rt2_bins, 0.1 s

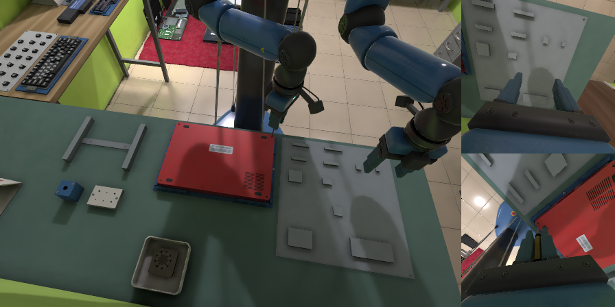R 345 83 99, 0 0 -100, 88 -48 0, 18. L 472 336 136, 0 1 -100, 0 100 1, 63. Base. Camera 789 14 633, -51 -7 -86, -16 99 2

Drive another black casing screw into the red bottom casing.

0 128 128 128 128 128 128 254 128 128 128 128 128 128 84 128 128 128
